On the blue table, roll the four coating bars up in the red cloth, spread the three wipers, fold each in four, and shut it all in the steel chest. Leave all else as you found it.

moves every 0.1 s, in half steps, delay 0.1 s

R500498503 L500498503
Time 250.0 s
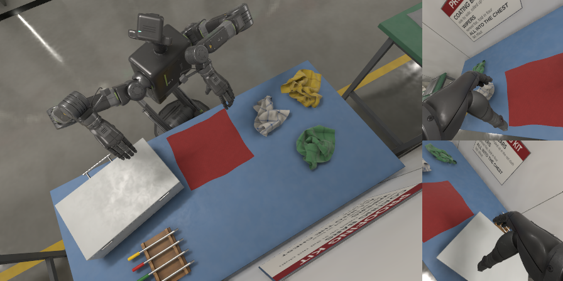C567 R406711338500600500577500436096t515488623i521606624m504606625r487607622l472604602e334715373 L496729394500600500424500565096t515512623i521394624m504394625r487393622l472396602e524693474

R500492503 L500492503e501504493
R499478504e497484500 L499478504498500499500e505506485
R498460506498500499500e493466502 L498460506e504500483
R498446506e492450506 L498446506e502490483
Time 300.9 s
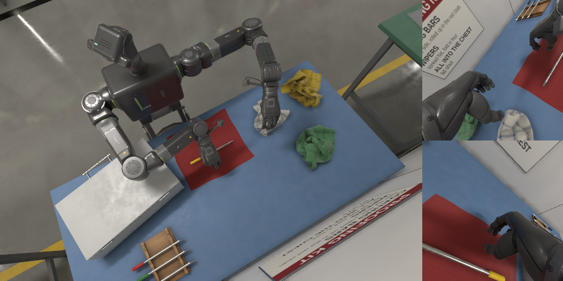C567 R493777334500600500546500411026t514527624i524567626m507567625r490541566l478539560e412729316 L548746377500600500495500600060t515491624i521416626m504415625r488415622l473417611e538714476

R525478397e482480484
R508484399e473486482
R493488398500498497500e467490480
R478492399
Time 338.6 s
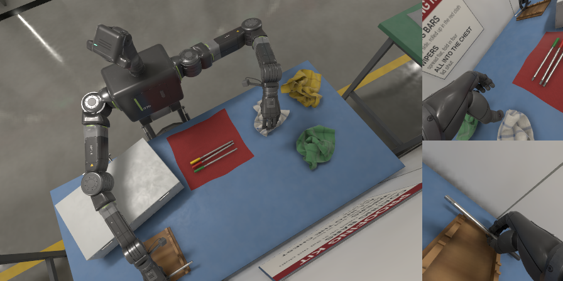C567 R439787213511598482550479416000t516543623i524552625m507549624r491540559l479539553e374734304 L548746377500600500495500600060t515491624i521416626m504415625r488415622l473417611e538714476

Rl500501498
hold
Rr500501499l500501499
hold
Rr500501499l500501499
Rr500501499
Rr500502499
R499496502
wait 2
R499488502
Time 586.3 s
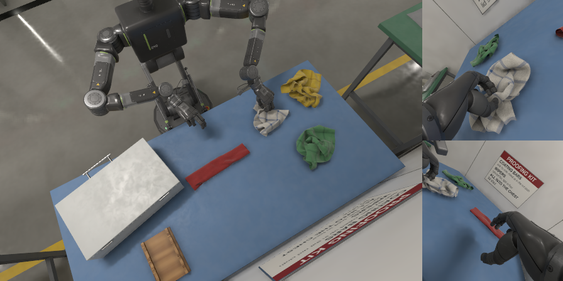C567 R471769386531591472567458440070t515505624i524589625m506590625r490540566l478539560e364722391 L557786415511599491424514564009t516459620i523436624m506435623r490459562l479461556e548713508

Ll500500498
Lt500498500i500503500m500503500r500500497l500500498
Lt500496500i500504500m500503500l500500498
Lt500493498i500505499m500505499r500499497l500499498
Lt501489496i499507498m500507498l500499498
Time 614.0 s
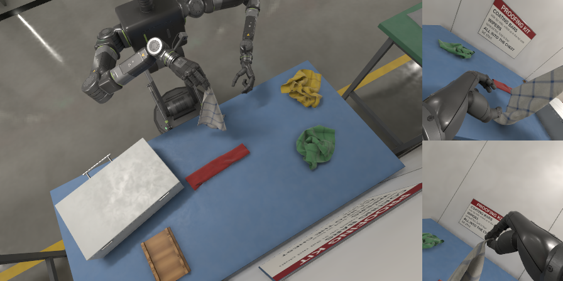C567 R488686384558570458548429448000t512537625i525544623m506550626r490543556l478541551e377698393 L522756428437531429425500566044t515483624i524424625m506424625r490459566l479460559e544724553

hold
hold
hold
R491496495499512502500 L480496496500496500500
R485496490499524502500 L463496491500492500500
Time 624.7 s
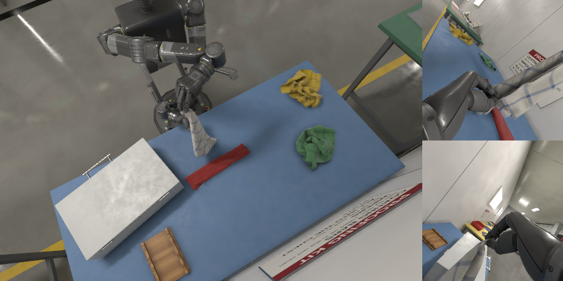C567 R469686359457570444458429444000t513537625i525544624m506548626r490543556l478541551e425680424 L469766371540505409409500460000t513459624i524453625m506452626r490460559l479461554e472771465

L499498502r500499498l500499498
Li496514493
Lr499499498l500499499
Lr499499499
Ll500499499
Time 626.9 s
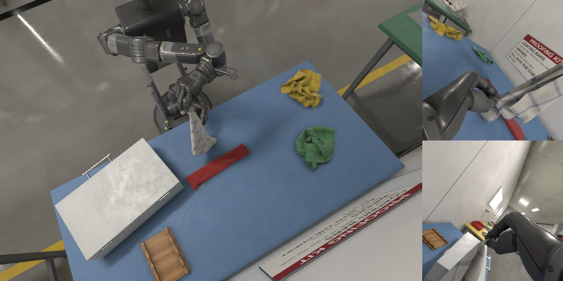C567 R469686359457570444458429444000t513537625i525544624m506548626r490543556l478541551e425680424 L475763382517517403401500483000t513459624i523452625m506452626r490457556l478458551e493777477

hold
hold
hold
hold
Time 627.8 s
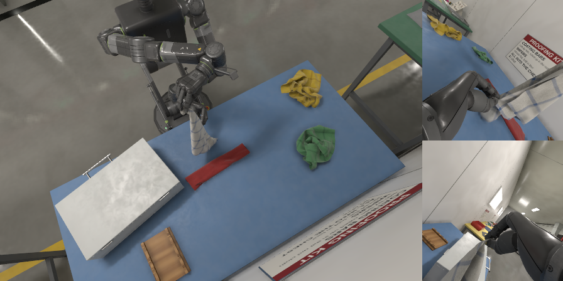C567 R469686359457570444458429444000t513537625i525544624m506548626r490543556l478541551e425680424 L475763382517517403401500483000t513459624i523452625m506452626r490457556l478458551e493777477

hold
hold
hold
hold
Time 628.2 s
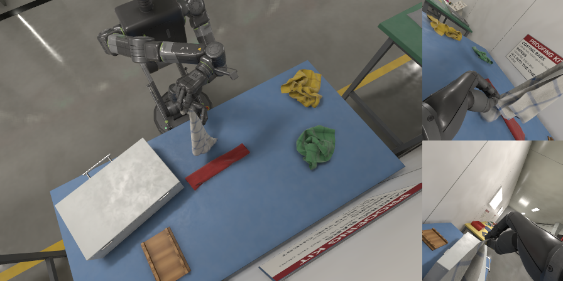C567 R469686359457570444458429444000t513537625i525544624m506548626r490543556l478541551e425680424 L475763382517517403401500483000t513459624i523452625m506452626r490457556l478458551e493777477

hold
R496498505500492497500 L517482514506510500500
R493500508503486497500e462470480 L535468527513522500500
R492500509503482497500 L547460535516528500500
R494498510503482497500 L545460534514526499500e581478541
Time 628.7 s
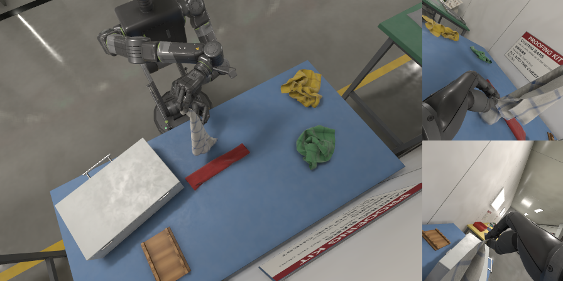C567 R468686360461571442461430441000t513537625i525544624m506548626r490543556l478541551e419675421 L479760385508523403400500492000t513459624i523452625m506452626r490457556l478458551e504775482

R492500509503480497500 L546458532514526499500e581472541
R492498506503482497500 L545458531514526499500e578468541
R492500506504482498500 L542462531514528499500e574464546
R493500508504482498500 L539462528514528499500e570460545
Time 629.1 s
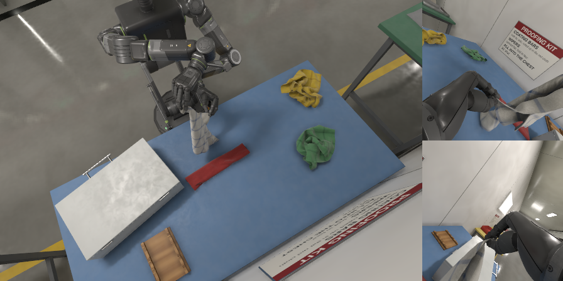C567 R468687361470573438468431435000t513537625i525544624m506549626r490543556l478541551e410672417 L488753392490533406401501511000t513459624i523452625m506452626r490457556l478458551e519769491

R492500509501484498500 L534464522511524494500e561456539
R493500508501488498500 L528468516509522487500
R493500505503490500500 L525472511509522484500
R495500503503490500500 L523474510507522482500
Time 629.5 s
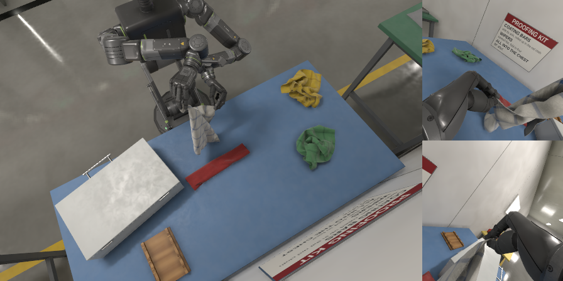C567 R467687362477574436475432431000t513537625i525544623m506549626r490543556l478541551e405670414 L495746396476541412404505528000t513459624i523452625m506452626r490457556l478458551e531760499

R495500503501488498500 L522474508506522484500
R493500505501488498500 L522472508506522484500
R493500505503488500500 L522472508507522482500
R493500505503490500500 L522474508507520482500
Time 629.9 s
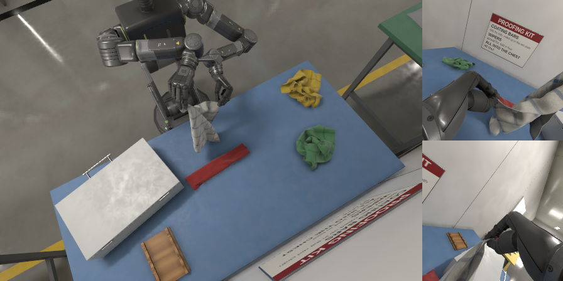C567 R467688363483575436480433428000t513537625i524544623m506549626r490543556l478541551e400669412 L499742398468548419411514543000t513459624i523453625m506452626r490457556l478458551e538752505

R495500503501490498500 L523474507507520482500
R495500503501490498500 L522474506507522482500
R493500502503490500500 L520472507507522482500
R492500503503488500500 L519472509507522482500
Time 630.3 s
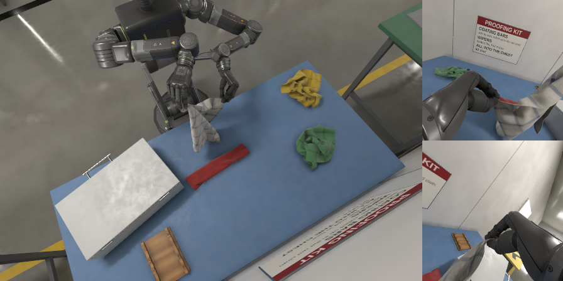C567 R467688364488575436486434426000t513537625i524544623m506549626r490543556l478541551e396669410 L504737400463557427421522557000t514459624i523453625m506452626r490457556l478458551e544743511

R493500505501488498500 L520474507509522484500
R493500505500490500500 L520474507509522484500
R495500503500490500500 L520472507506520484500
R495500503503488500500 L522472508506520484500
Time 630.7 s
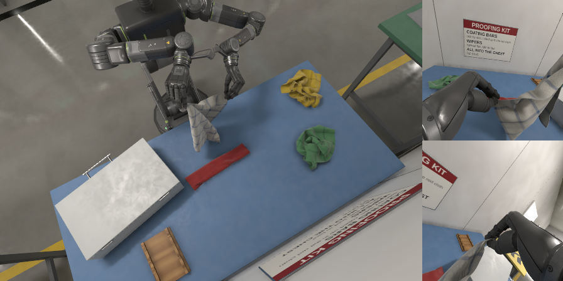C567 R466689364493576435491435425000t513537625i524544623m506549626r490543556l478541551e392669409 L509732401460565436433527570000t514459624i523453625m506452626r490457556l478458551e547734516

R493502505503488500500 L522470508507522482500
R493502505501488498500 L523468507506520481500
R493504505501484498500 L525462508504514477500
R492506506504478498500 L525458511501506474500e506466508
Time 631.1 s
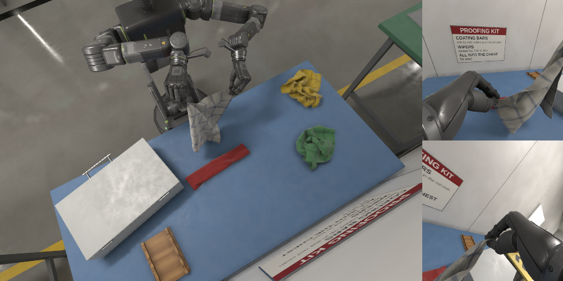C567 R466689365499577436498436423000t513537625i524544623m506549626r490543556l478541551e387669407 L514727403460573444447531579000t514459624i523453625m506452626r490457556l478458551e548728518

R489508506505474497500 L528452511498502472500
R489508506505472497500 L529452512499502470500
R491508508504472498500 L531450511499502470500
R492508506504474498500 L531452511499500470500
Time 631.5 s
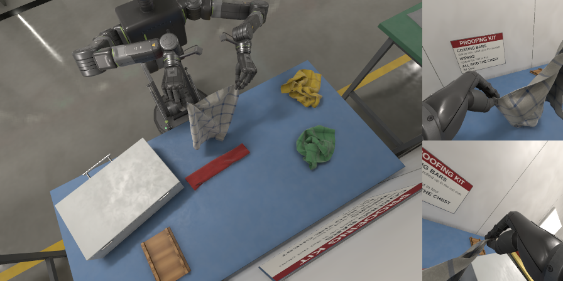C567 R465691366512579439511438422000t513537625i524544623m506549626r490543556l478541551e377672403 L521718405474579445456541580000t514459624i523453625m506452625r490457556l478458551e549722519

R493510508505474497500 L529454509498500472500
R492510506505474497500 L526456509499500473500
R492510506504474498500 L520460507498498477500
R492508506503474497500 L515466505500496482500
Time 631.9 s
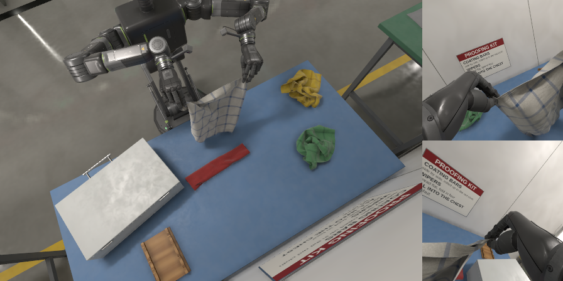C567 R465694368523580445525440423000t513537625i524544623m506549626r490543556l478541551e367676400 L528709407490583445465549580000t514459624i523453625m506452626r490457556l478458551e549718519

R492510506503476497500 L510470501499496483500
R492510506503478500500 L507472501499496486500
R493508505503476500500 L507472501499494486500
R493510505503476500500 L509474502499494486500
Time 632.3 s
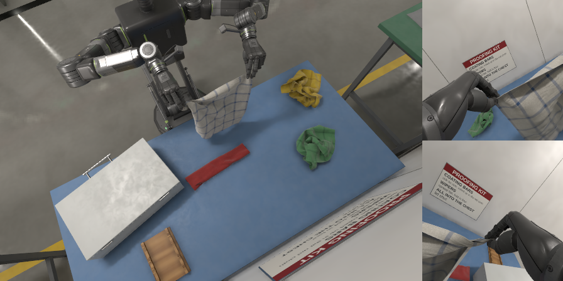C567 R465696369533581451537442428000t513537625i524544623m506549626r490543556l478541551e360680399 L531703407500583444468553578000t514459624i523453625m506452626r490457556l478458551e549716517

R493510505504476498500 L507474501499496483500
R495508506504478498500 L507476501499496486500
R495504503501486498500 L503482500499496492500
hold
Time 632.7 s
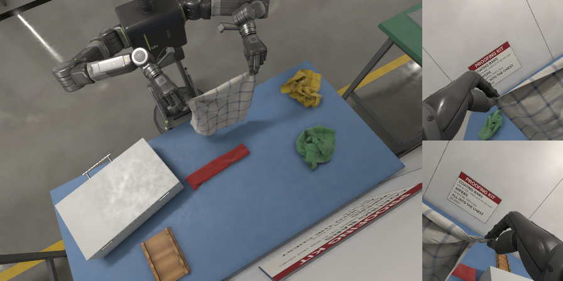C567 R464698370541582459548443433000t512537625i524544623m506549626r490543556l478541551e354685398 L534699407511582444471557577000t514459624i523453625m506452626r490457556l478458551e549714515

hold
hold
hold
L497498503
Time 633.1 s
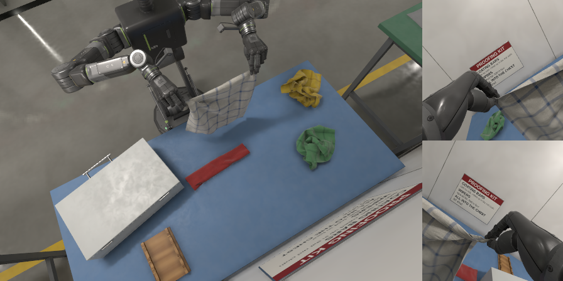C567 R464699370541582459548443434000t512537625i524544623m506549626r490543556l478541551e353685398 L534699407511582444471557577000t514459624i523453625m506452626r490457556l478458551e549714515

hold
L496498502
hold
hold
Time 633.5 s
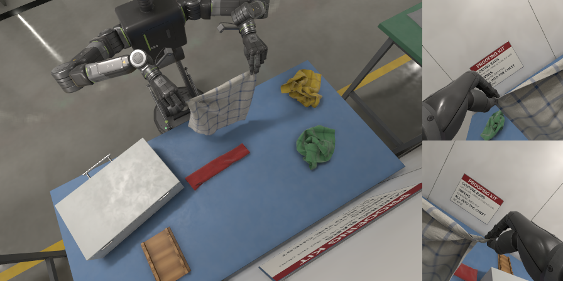C567 R464699370541582459548443434000t512537625i524544623m506549626r490543556l478541551e353685398 L534699407511582444471557577000t514459624i523453625m506452626r490457556l478458551e549714515

hold
hold
hold
hold
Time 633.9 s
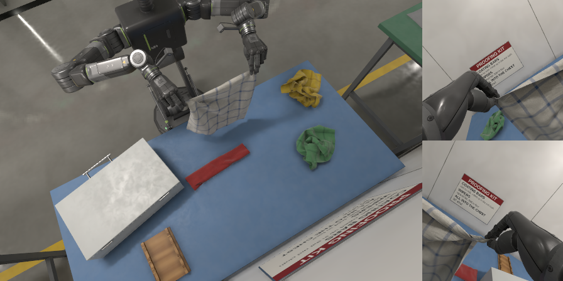C567 R464699370541582459548443434000t512537625i524544623m506549626r490543556l478541551e353685398 L534699407511582444471557577000t514459624i523453625m506452625r490457556l478458551e549714515

hold
hold
hold
hold
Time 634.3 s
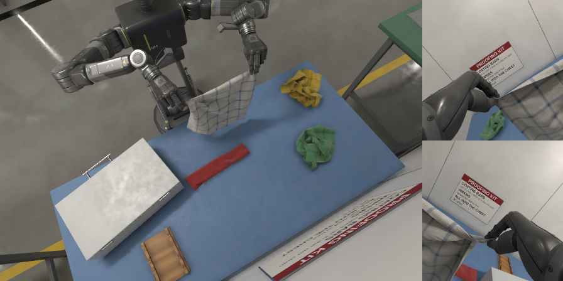C567 R464699370541582459548443434000t512537625i524544623m506549626r490543556l478541551e353685398 L534699407511582444471557577000t514459624i523453625m506452625r490457556l478458551e549714515

hold
hold
hold
hold
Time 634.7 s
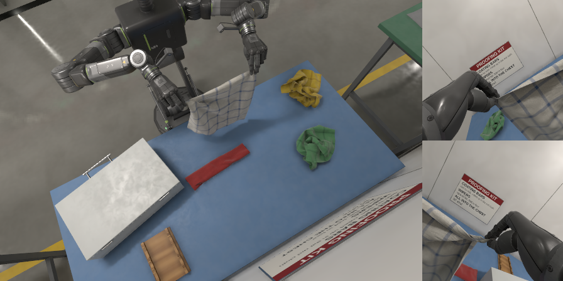C567 R464699370541582459548443434000t512537625i524544623m506549626r490543556l478541551e353685398 L534699407511582444471557577000t514459624i523453625m506452625r490457556l478458551e549714515

hold
hold
hold
hold
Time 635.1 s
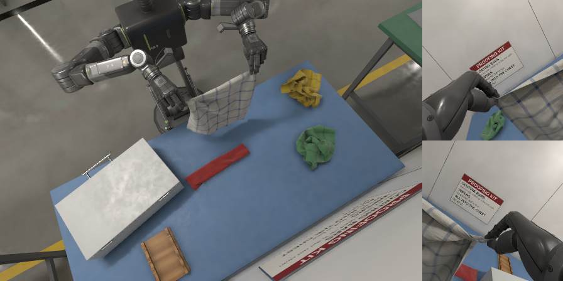C567 R464699370541582459548443434000t512537625i524544623m506549626r490543556l478541551e353685398 L534699407511582444471557577000t514459624i523453625m506452625r490457556l478458551e549714515

hold
hold
R500524506508498497500 L493488496500496497500
R503550508518496492500 L488476492501492496500
R503566508522494490500e491536489 L482470490503488497500
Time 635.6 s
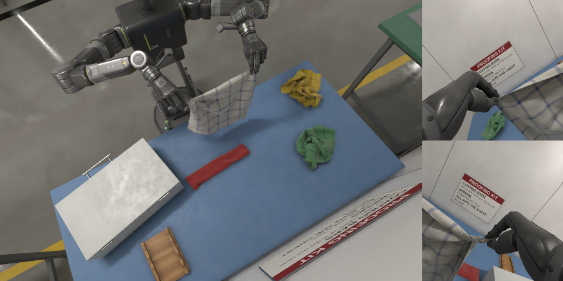C567 R465704371544583465547445431000t512537625i524544623m506549626r490543556l478541551e353688397 L533697406514582444470557576000t514459624i523453625m506452625r490457556l478458551e549713512

R502562507520494489500e489536491 L481470489501488498500
R503562508520496489500e495538490 L481472489500488497500
R508560512520496489500e495538490 L482474490501488496500
R514556515523500486500 L484478491501488496500
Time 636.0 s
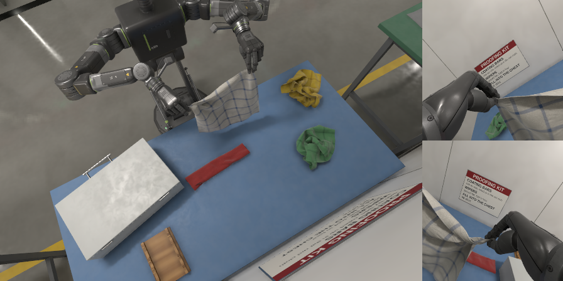C567 R467717373551583479546453425000t513537625i524544623m506550626r490543556l478541551e351695395 L530692404520582446464557574000t514458624i523452625m506452626r490457556l478458551e547709504

R515554516524506484500 L484480491503490497500
R521552518524508484500 L482482490501490498500
R523552520524508484500 L482482490500490497500
R523552520524508484500 L482482490501490496500
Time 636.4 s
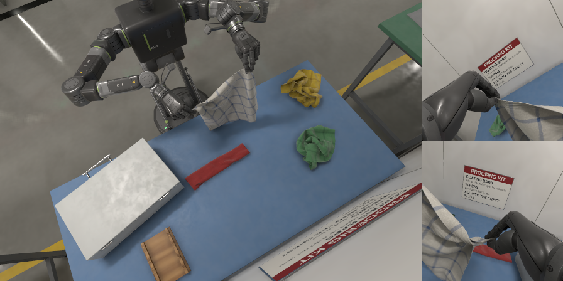C567 R471728377560580490537462415000t513538625i524544623m506550626r490543556l478541551e354704393 L527688401525582449460557572000t514458624i524452625m506452626r490457556l478458551e545705498

R523550520523508483500e519542493 L482484490503490497500
R523548520523508483500e521542494 L482484490501488498500
R526546522524508481500e525544495 L482486490500488497500
R526542522523510483500 L484488491500490497500
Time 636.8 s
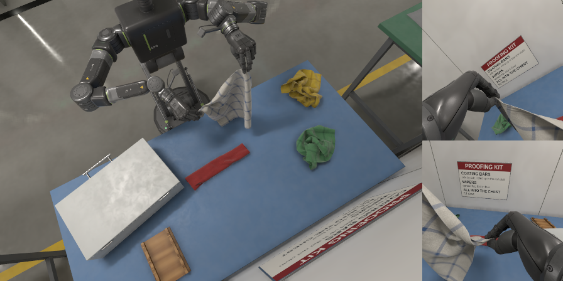C567 R477738381569573500528473408000t513538625i524544623m506549626r490543556l478541551e358713391 L524686399530582452455557569000t514458624i524452625m506452626r490457556l478458551e542701491

R527534521519514482500 L485488493501492498500
R527532524516514482500 L487492494500494500500e489482485
R529532525516514482500 L487492494500494500500e491486487
R529530525517516483500 L485492493500494500500
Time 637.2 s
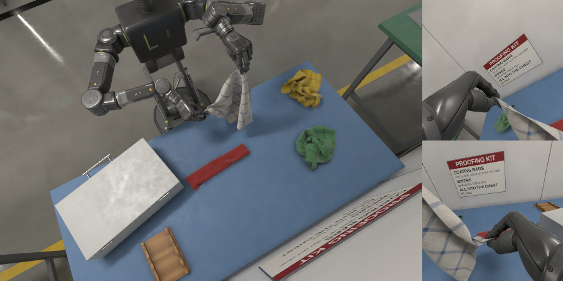C567 R483745385577563501516482403000t513538625i525544624m506549626r490543556l478541551e365723391 L522684397533582453452557567000t514458624i524452625m506452626r490457556l478458551e539698488

R529528525517516483500 L485494493500492500500
R529528525516514482500 L487494491500492500500
R529528525516514482500 L485492493500494500500
R526528522517514483500e536544513 L487492494500494500500
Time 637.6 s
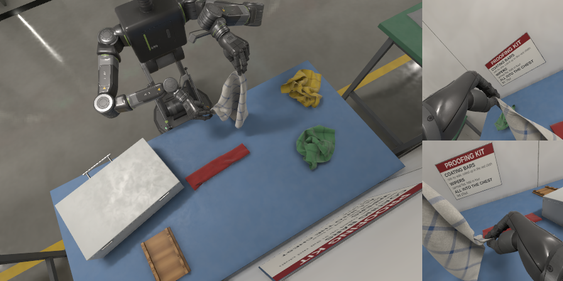C567 R490751390585553500504493400000t513538625i525544624m506549626r490543556l478541551e373734393 L519683395535582456449557564000t514458624i524452625m506452626r490457556l478458551e536696483

R523524520516514485500e532538512 L488492495498494499500
R515516516509510489500t504519492i497499499m500495495r500499502l500500501e522526508 L491494498
R509510511504504493500t502497499i500516503m501514500r500498507l501498505 L493496499500498500500
R502502504t501481500i501527502m500528501r500498506
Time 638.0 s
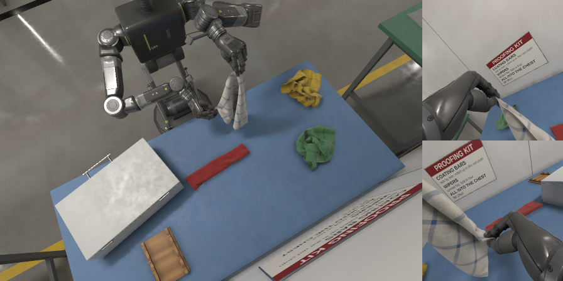C567 R494755393589546497497501400000t514539624i524550625m507553625r490541558l478541553e378739395 L518682394537582456447557563000t514458624i524452625m506452626r490457556l478458551e535695481

R497502503500500497500t501476501i500527500m499523500l500498506 L497498500
R497498503500500497500t500482500i499518499m499514499r500500502
R497498503500500497500t500493500r500500502l500500502
R499498502500500497500t500499500r500500502l501500501
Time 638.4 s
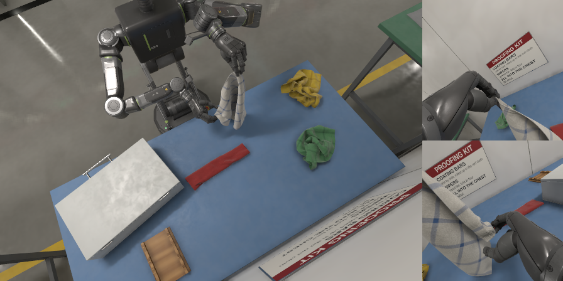C567 R494755393590544497497501400044t515517624i524576625m506576625r490541563l478539559e378740395 L518682394537582456447557563000t514458624i524452625m506452626r490457556l478458551e534695481

R499500502500500497500r500500502
R499500502498500496500r500500502l500500501
hold
R497498503500500497500
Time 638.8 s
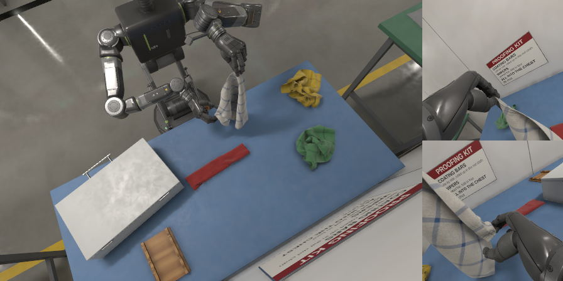C567 R494756393591542497497500400045t515517625i524577625m506576625r490540566l479539560e377742396 L518682394537582456447557563000t514458624i524452625m506452626r490457556l478458551e534695481

R496498502500500497500e495516506
R492498503500500497500e491524508
R483498504500500497500e485524508
R471496506499504492500e477528509
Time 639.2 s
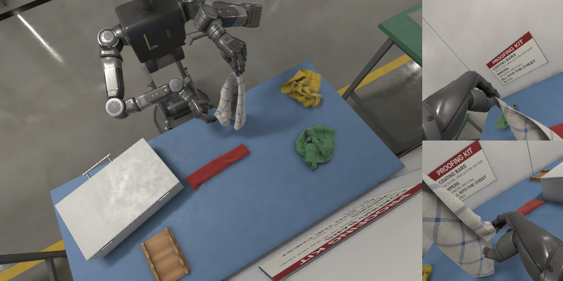C567 R492756394591541497497500400045t515517625i524577625m506576625r490540566l478539560e375745397 L518683394537582456447557563000t514458624i524452625m506452626r490457556l478458551e534695481

R460494510499510486500e470542516
R449496514499512483500e465556525
R443494514499514483500e458560533
R440494514497514482500e456560536
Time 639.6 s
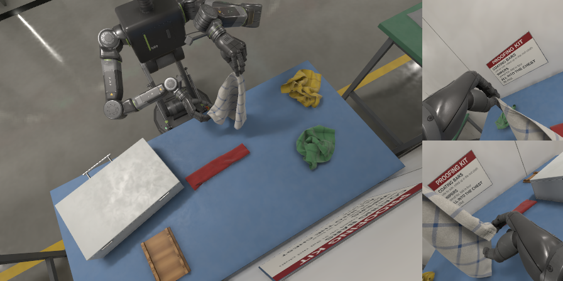C567 R483755395594531490489501401045t515517625i524577625m506576625r490540566l478539560e368756401 L518682394537582456447557563000t514458624i524452625m506452626r490457556l478458551e534695481

R444492515497512485500e460554537
R462498510498508490500e473538525
Re491514511
hold
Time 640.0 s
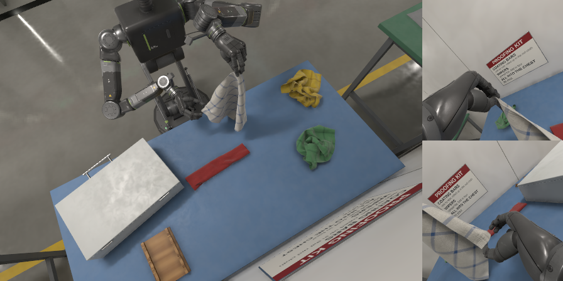C567 R475754397596524484483500401045t515517625i524577625m506576625r490540566l478539560e362763406 L517682394537582456447557563000t514458624i524452625m506452626r490457556l478458551e534695481

hold
hold
hold
hold
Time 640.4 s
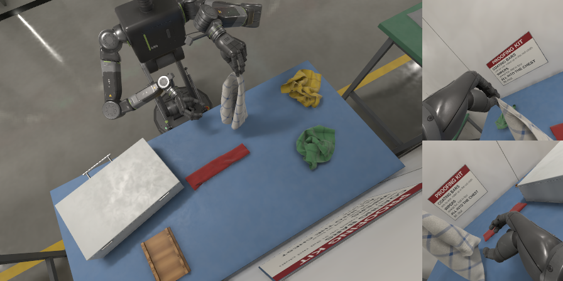C567 R475754397596524484483500401045t515517625i524577625m506576625r490540566l478539560e362763406 L518682394537582456447557563000t514458624i524452625m506452626r490457556l478458551e534695481

R500498503 L497496503
hold
hold
hold
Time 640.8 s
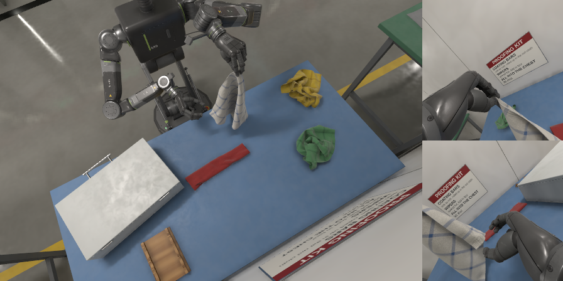C567 R476754397596524484483500401045t515517625i524577625m506576625r490540566l478539560e363763406 L517682394537582456447557563000t514458624i524452625m506452626r490457556l478458551e534695481

hold
hold
hold
hold
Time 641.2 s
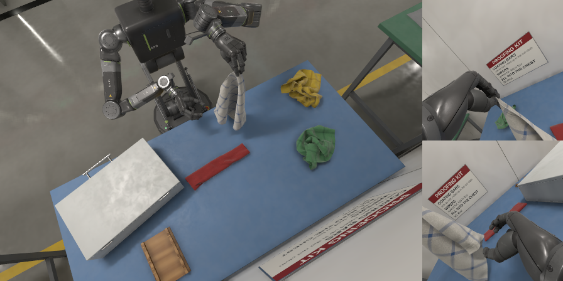C567 R476754397596524484483500401045t515517625i524577625m506576625r490540566l478539560e363763406 L517682394537582456447557563000t514458624i524452625m506452626r490457556l478458551e534695481

hold
hold
hold
hold
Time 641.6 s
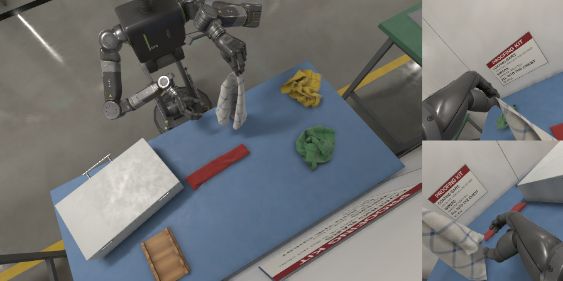C567 R476754397596524484483500401045t515517625i524577625m506576625r490540566l478539560e363763406 L517682394537582456447557563000t514458624i524452625m506452626r490457556l478458551e534695481

hold
hold
hold
hold
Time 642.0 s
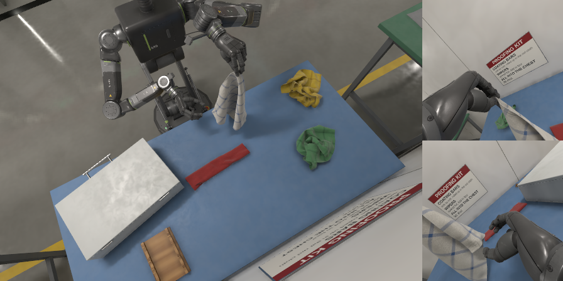C567 R476754397596524484483500401045t515517625i524577625m506576625r490540566l478539560e363763406 L517682394537582456447557563000t514458624i524452625m506452626r490457556l478458551e534695481

hold
hold
hold
hold
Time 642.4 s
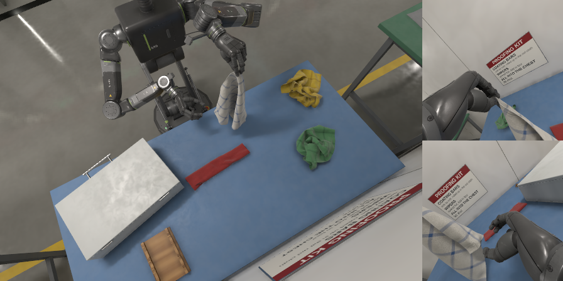C567 R476754397596524484483500401045t515517625i524577625m506576625r490540566l478539560e363763406 L517682394537582456447557563000t514458624i524452625m506452626r490457556l478458551e534695481

hold
hold
hold
hold
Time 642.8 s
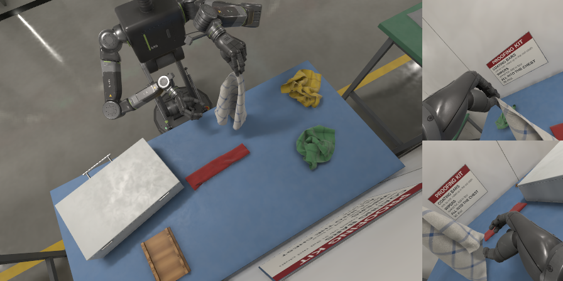C567 R476754397596524484483500401045t515517625i524577625m506576625r490540566l478539560e363763406 L517682394537582456447557563000t514458624i524452625m506452626r490457556l478458551e534695481

hold
hold
hold
hold
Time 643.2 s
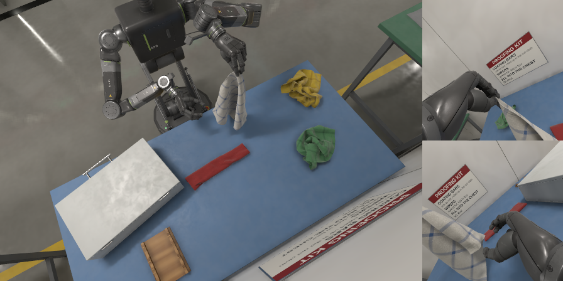C567 R476754397596524484483500401045t515517625i524577625m506576625r490540566l478539560e363763406 L517682394537582456447557563000t514458624i524452625m506452626r490457556l478458551e534695481

hold
hold
hold
hold
